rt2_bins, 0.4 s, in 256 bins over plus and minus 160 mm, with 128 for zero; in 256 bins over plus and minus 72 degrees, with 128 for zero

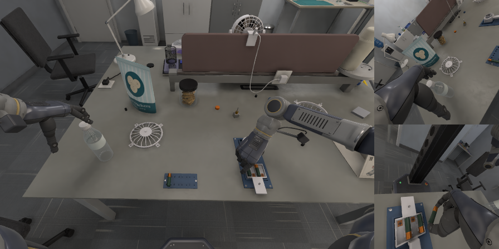R 399 -222 71, 0 1 -100, -73 68 1, 30, tips 15 15 124, 15 75 125, 6 45 62, -10 42 56, -22 41 51. L 408 338 255, 0 0 -100, -91 42 0, 96, tips 15 12 123, 21 -106 124, 4 -106 125, -13 -107 122, -28 -104 102. Base. Head 0 48. Camera 112 1 626, 67 0 -75, 0 -100 0

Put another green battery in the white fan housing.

0 133 84 125 127 128 180 217 128 128 128 128 128 128 128 128 128 128 128 128 128 128 128 128 128 128 128 128 128 0 128 128 128 128 128 128 128 128 128 128 128 128 128 128 128 128 128 128 128 128
